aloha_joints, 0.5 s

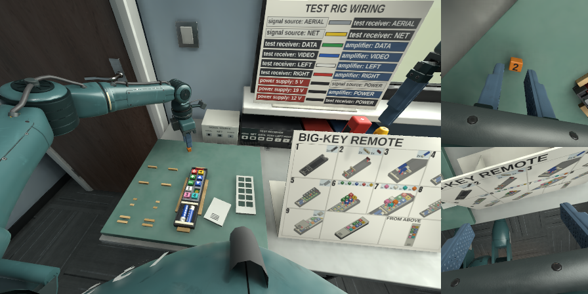R joints 125 63 -93 106 -65 112 -133, 379 -307 346, 1 1 -100, 0 -100 -1, 110. L joints 93 28 -107 67 99 -77 -18, 575 197 73, 0 1 -100, -82 -57 0, 27. Torso joints 324. Base. Camera 112 10 497, 72 9 -68, 12 -99 0
[1.624, 0.491, -1.873, 1.173, 1.722, -1.341, -0.309, 0.25, 2.189, 1.104, -1.616, 1.847, -1.142, 1.962, -2.317, 1.00, 0.324, 0.000, 0.000, 0.000]

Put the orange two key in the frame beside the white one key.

[1.602, 0.492, -1.878, 1.180, 1.705, -1.317, -0.263, 0.25, 2.189, 1.104, -1.616, 1.847, -1.142, 1.962, -2.317, 1.00, 0.324, 0.000, 0.000, 0.000]
